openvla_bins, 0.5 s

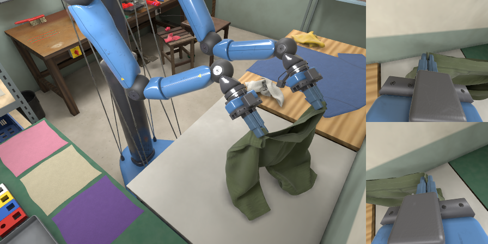R 233 30 709, 50 85 -18, -84 42 -35, 7. L 450 -57 783, 42 89 -20, -89 35 -30, 6. Base. Camera 1047, -3 -69 -72

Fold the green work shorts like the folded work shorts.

107 130 194 136 119 127 16 107 130 194 136 126 131 0 128 128 128
